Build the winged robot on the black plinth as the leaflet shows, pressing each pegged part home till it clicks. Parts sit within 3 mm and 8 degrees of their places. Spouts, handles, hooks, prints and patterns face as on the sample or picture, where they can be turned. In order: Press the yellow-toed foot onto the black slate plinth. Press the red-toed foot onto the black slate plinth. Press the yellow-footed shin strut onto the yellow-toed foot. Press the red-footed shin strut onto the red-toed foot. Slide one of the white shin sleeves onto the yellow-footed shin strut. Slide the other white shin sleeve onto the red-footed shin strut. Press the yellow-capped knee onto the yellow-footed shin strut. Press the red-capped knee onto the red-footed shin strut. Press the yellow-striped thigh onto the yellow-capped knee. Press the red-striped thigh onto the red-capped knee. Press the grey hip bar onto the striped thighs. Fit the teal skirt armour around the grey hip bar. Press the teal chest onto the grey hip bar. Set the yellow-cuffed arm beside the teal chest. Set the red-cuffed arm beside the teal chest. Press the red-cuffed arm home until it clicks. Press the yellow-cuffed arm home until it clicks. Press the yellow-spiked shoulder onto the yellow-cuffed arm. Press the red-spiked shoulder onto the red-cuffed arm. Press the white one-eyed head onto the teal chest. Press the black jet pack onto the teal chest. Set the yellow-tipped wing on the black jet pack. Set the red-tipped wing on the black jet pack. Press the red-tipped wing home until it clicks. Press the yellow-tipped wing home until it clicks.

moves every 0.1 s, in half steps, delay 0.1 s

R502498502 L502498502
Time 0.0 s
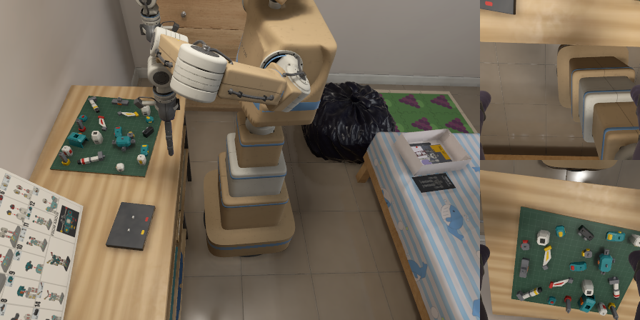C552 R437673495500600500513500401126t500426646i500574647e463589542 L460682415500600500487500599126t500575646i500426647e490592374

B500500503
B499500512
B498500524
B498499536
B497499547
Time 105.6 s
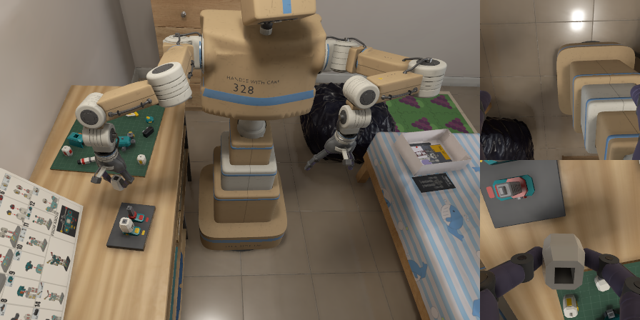C552 R419716387497600502403496524028t500480645i500524647e466627408 L591704406500600500400500493126t500575646i500426647e637625429

R550490427500472500500
R536508449498482500500
R520524472
R507518491
R502506500500500498500
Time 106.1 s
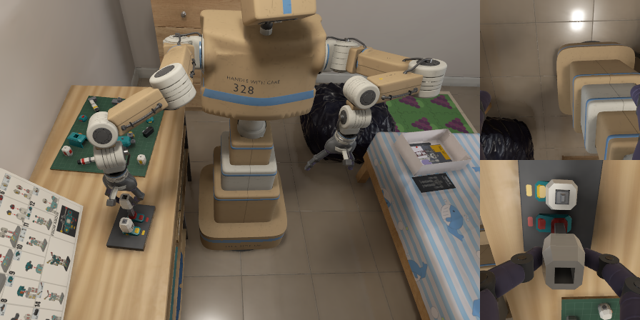C552 R428718373496600501400496507028t500480645i500524647e468628408 L591704406500600500400500493126t500575646i500426647e637625429

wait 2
Rt500542474i500441452
hold
R498498504
hold
R498496504
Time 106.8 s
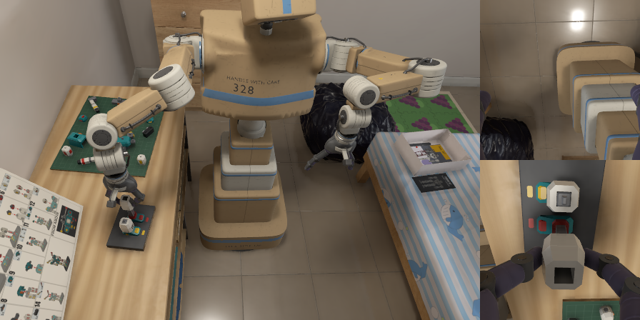C552 R428718373497600501400497507028t500480645i500524647e467629408 L591704406500600500400500493126t500575646i500426647e637625429

hold
hold
hold
R500504502
R500512504
R500514504
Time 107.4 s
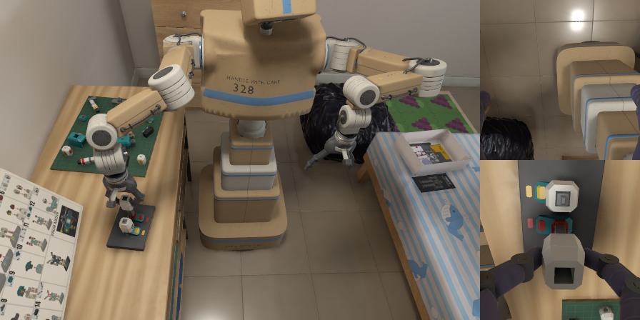C552 R428719373497600501400497507028t500480645i500524647e467629408 L591704406500600500400500493126t500575646i500426647e637625429

R500514504
R500514502
R500512502
R500506502
hold
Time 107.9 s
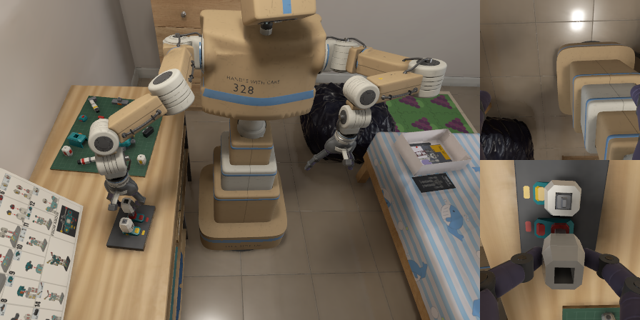C552 R428723373497600501400497507028t500480645i500524647e467632407 L591704406500600500400500493126t500575646i500426647e637625429

hold
hold
R500510504
R500524504
R500532502
R500530502
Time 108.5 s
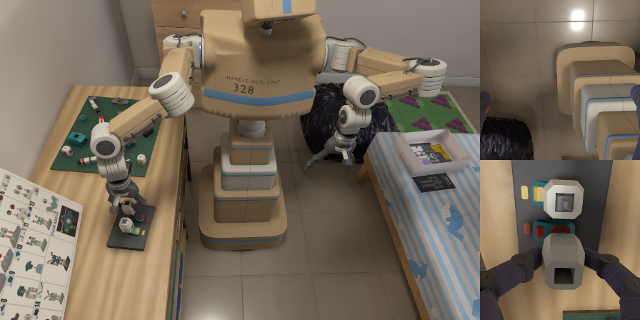C552 R428727373497600501400497507028t500480645i500524647e467634406 L591704406500600500400500493126t500575646i500426647e637625429

R500528504
R500524504
R500514502
R500502502
hold
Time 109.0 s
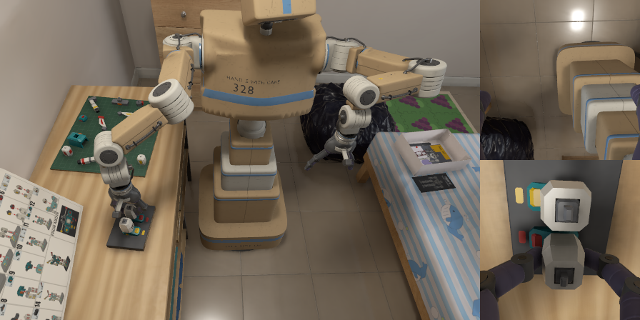C552 R428734373497600501400497507028t500480645i500524647e466639405 L591704406500600500400500493126t500575646i500426647e637625429

hold
Rt500533483i500450467
Rt500512496i500479493
Rt500499500i500501500
Rt500497500i500503500
Rt500496500i500504500
Rt500493500i500505500
Rt500493500
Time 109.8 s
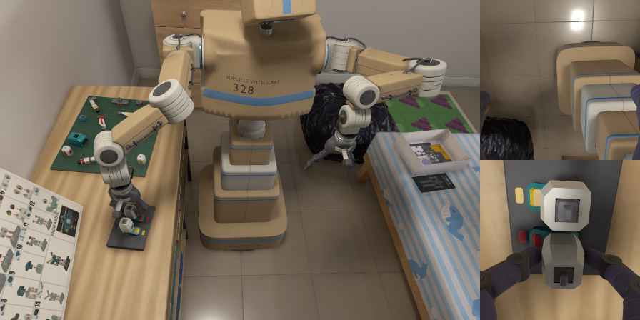C552 R428733373497600501400497507037t500475646i500528647e466639405 L591704406500600500400500493126t500575646i500426647e637625429

Rt500496500i500501499
hold
hold
R498466504
R497434508
R492416527500504500500
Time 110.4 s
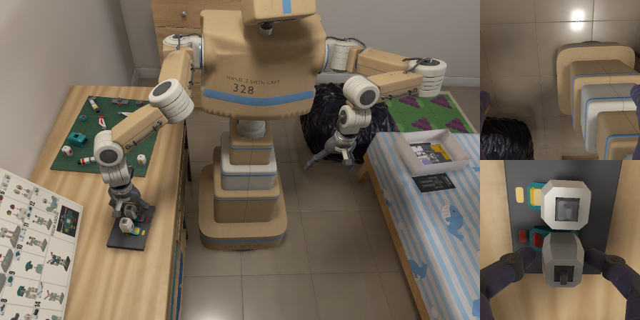C552 R428731373497600501400497507044t500469646i500530646e467638406 L591704406500600500400500493126t500575646i500426647e637625429

R486420551500508500500t500503500i500497500e511442517
R480444576500510498500t500510498i500486497
R476472594500512498500t500503500i500497500
R474496601500514500500t500512497i500483495
R474508601502516500500t500497501i500505501
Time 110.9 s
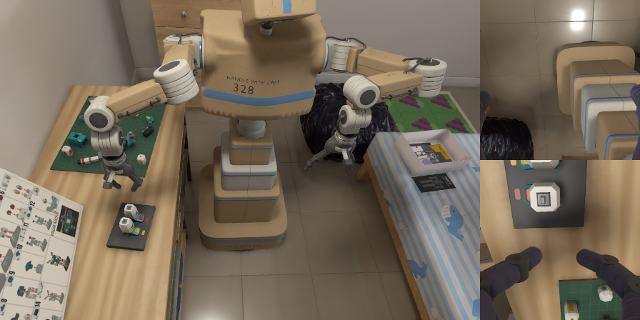C552 R424716387497600500401498514029t500476645i500522645e471626409 L591704406500600500400500493126t500575646i500426647e637625429

R473512605502518498500i500505502
R471512607502518498500i500509503
R473510605500518500500e464500497
R475510603500518500500e454498498
R475510603502518500500
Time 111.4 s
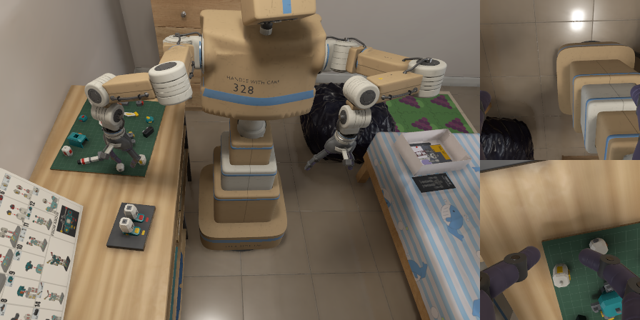C552 R417718414498600500404499529035t500473646i500526647e466626409 L591704406500600500400500493126t500575646i500426647e637626429

R473510603502518500500
R472510601502518498500
R473510603500518498500
R474510601500516500500
R476512600502516500500
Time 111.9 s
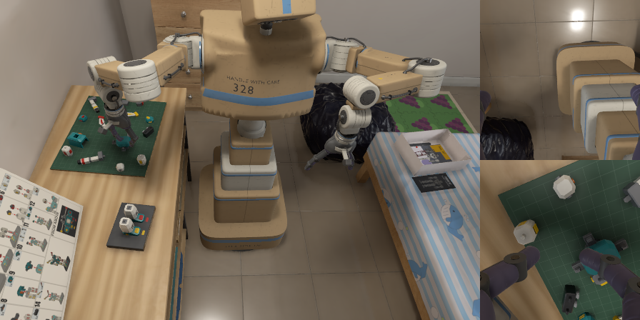C552 R410722441500600500411500545036t500473646i500526647e444627410 L591704406500600500400500493126t500575646i500426647e637626429

R476514598502514500500
R478516592500512500500
R484522570500508500500
R490528545
R498518520
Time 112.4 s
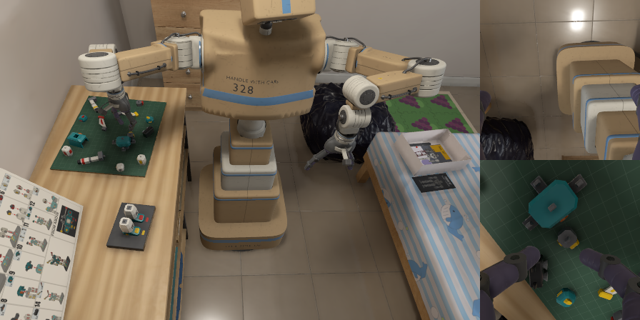C552 R404727464500600499416500555036t500473646i500526647e418631421 L591704406500600500400500493126t500575646i500426647e637626429

hold
R502498502
hold
R500500502
R502518502
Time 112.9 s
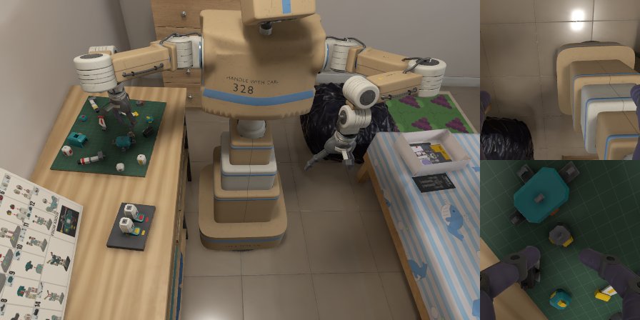C552 R403730467500600500416500555036t500473646i500526647e415633423 L591704406500600500400500493126t500575646i500426647e637626429

R502540502
R502552504
R502552502
R502544502500500500500
R502530502
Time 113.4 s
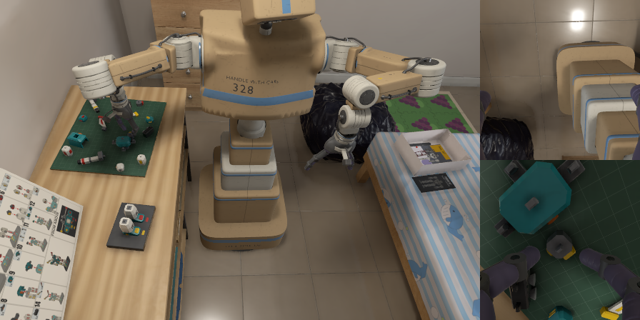C552 R403740467500600500416500555036t500473646i500526647e412641424 L591704406500600500400500493126t500575646i500426647e637626429

R502514502
hold
hold
Rt500505500i500494500
Rt500511500i500488500
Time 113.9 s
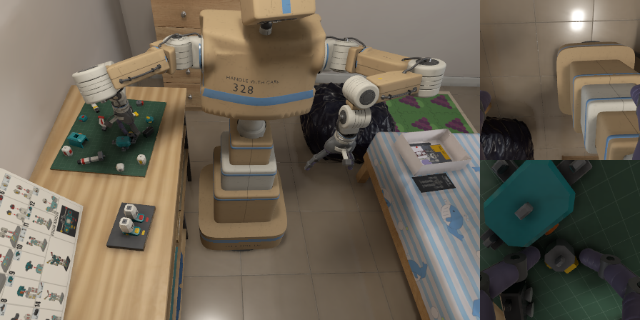C552 R403745467500600500417500555036t500473646i500526647e411644424 L591704406500600500400500493126t500575646i500426647e637626429

Rt500511500i500488500
Rt500511500i500489500
Rt500515493i500476488
Rt500530482i500454469
Rt500541470i500444449
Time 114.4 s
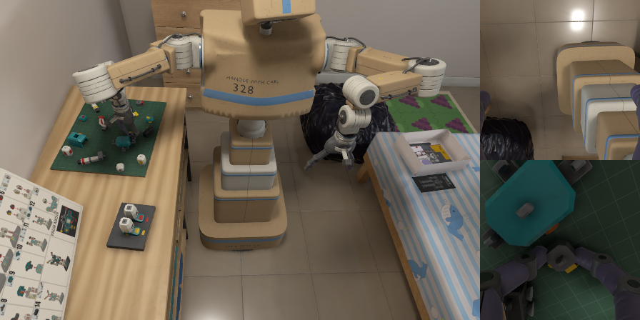C552 R404744467500600500417500555021t500481646i500519647e411644424 L591704406500600500400500493126t500575646i500426647e637626429

Rt500541471i500446452
Rt500542471i500444451
Rt500541472
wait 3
R502498502
R504498502
hold
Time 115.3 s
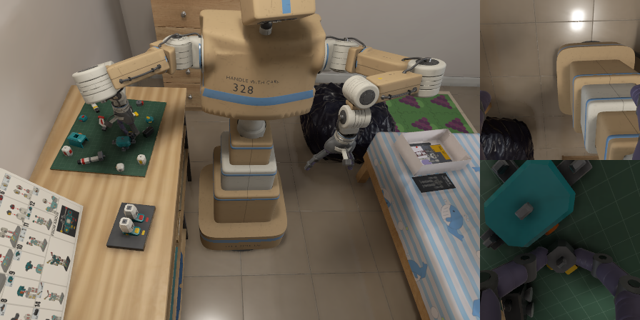C552 R404745467500600500417500555019t500483645i500519647e411644424 L591704406500600500400500493126t500575646i500426647e637626429

hold
hold
R502470502
R502440500500502500500
R501416486500508500500e540434478
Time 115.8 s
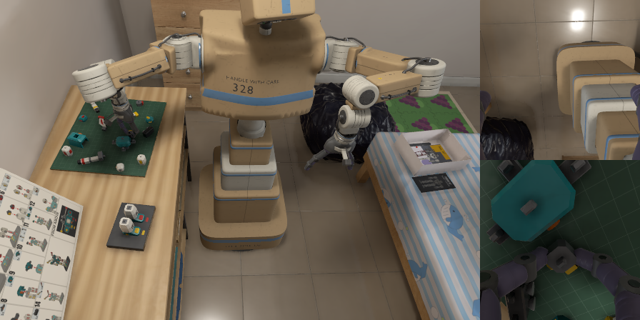C552 R404741467500600500417500555019t500483645i500519647e411643424 L590704406500600500400500493126t500575646i500426647e637626429

R501406466500516500500
R501418438500530500500
R501444414500540500500
R501464396500548498500
R501480392500552498500
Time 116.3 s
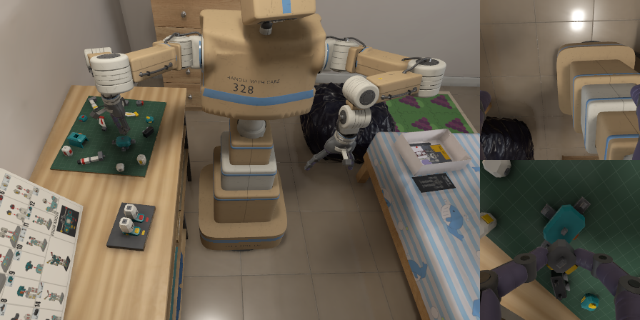C552 R403722451500600501432499573019t500483645i500519647e429628415 L591704406500600500400500493126t500575646i500426647e637626429

R501486392500556500500
R501488390500558500500
R505488391500560500500e552488494
R509488393500562500500e540484499
R517486392500562500500
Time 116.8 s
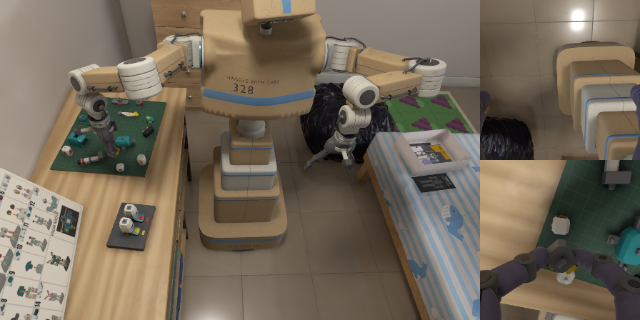C552 R404720422501600502477498597019t500483645i500519647e448625410 L591704406500600500400500493126t500575646i500426647e637626429

R523486394500562500500
R533488393500564502500
R540488400500562502500
R546486400498560500500
R546486404498556500500
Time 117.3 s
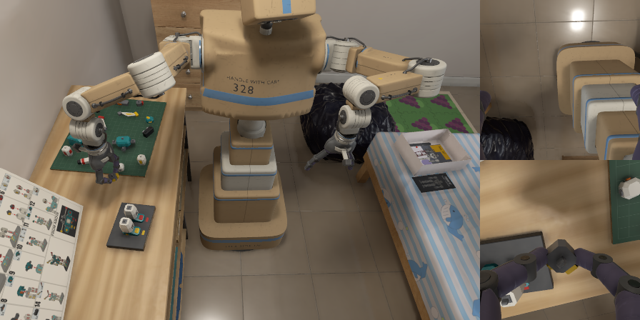C552 R411717393501600503532497595019t500483645i500519647e456622410 L591704406500600500400500493126t500575646i500426647e637625429

R546488404500554500500
R548490404500550500500
R546494404500546500500
R543502414500538500500e467540489
R529518441498524500500e475550486
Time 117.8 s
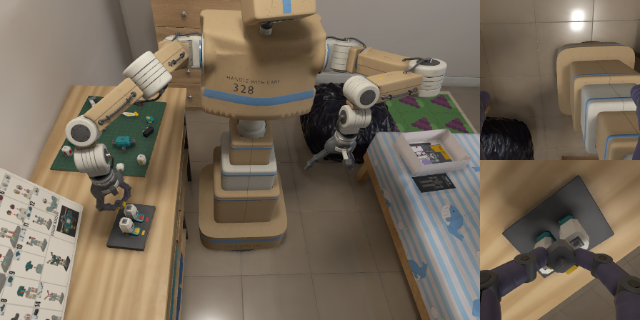C552 R424715367502600503570496572019t500483645i500519647e453623410 L591704406500600500400500493126t500575646i500426647e637625429

R516530471498510500500e485548487
R507520489e493534491
R502506500e496514496
Re496502500
hold
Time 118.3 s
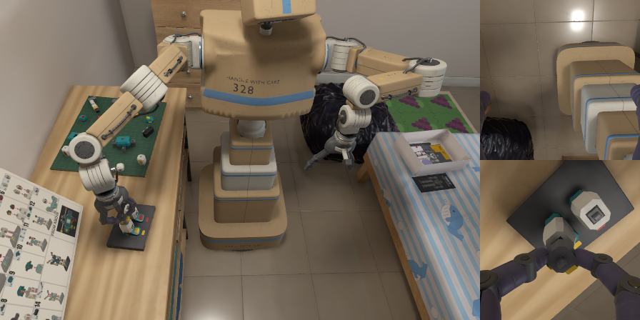C552 R427720360502600503575497566019t500483645i500519647e450631407 L591704406500600500400500493126t500575646i500426647e637625429

hold
hold
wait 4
R500504504
R500508504498502500500t500540473i500444449e501520494
R500510504
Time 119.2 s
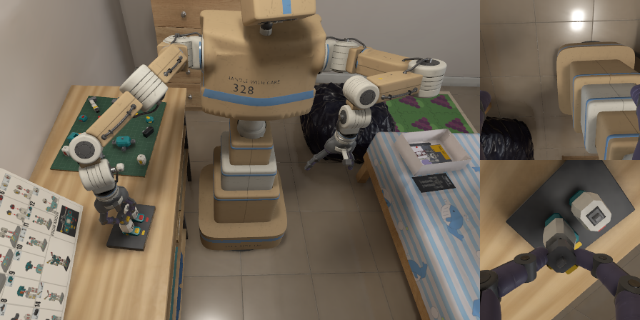C552 R426721361502600502575497566019t500483645i500518647e450631408 L591704406500600500400500493126t500575646i500426647e637626429

R502510504500500500500
R502506504
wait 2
R500502504
R500506504
R502510504
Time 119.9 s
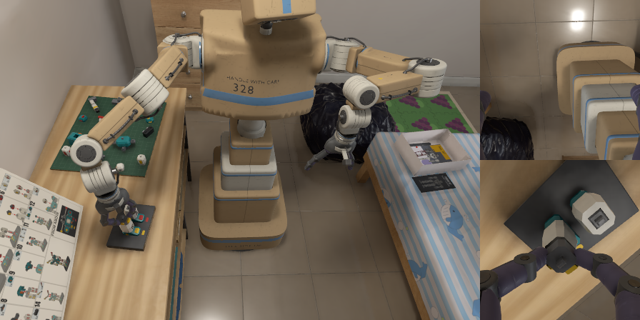C552 R426723361502600502575497566019t500483645i500518646e450634407 L591704406500600500400500493126t500575646i500426647e637625429

R502514504
R500518504
R500520504
R500520504t500540472i500444452
hold
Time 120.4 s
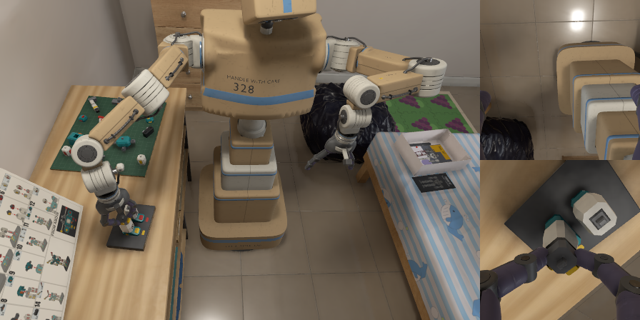C552 R426724360502600501575498566019t500483644i500519646e450635407 L591704407500600500400500493126t500575646i500426647e637625429

hold
R503524506
R503526506
R503526506
hold
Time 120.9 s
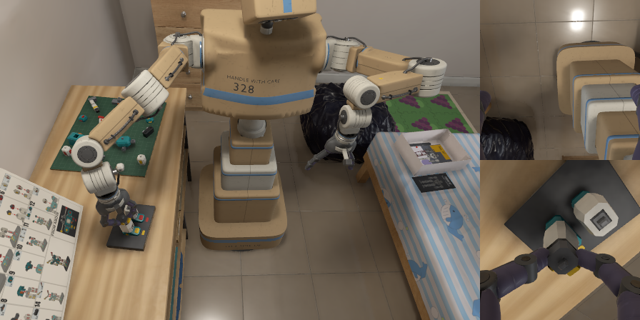C552 R426724360502600501575498566019t500484643i500520645e450635406 L591704407500600500400500493126t500575646i500426647e637625429

hold
R503516506
R503508506
R502502504
R503496506t500531482i500452469
R503496506t500511496i500480494
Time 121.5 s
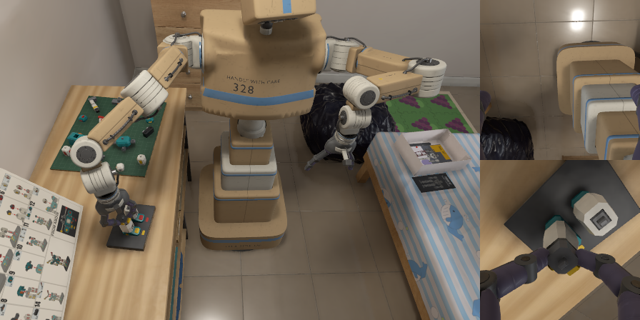C552 R426724360502600502575497566019t500484643i500520645e450635407 L591704406500600500400500493126t500575646i500426647e637626429

Rt500499500i500501500
Rt500498500i500503500
R502498504t500497499i500504499
Rt500492501i500507500
Rt500490502i500507501
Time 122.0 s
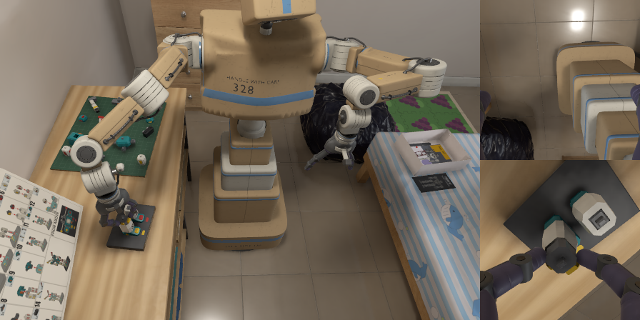C552 R426724361502600502575497566027t500479644i500523646e450634407 L591704406500600500400500493126t500575646i500426647e637625429

Ri500505501
Rt500497501
hold
hold
R497474516500498500500
R491454537500496500500i500499500
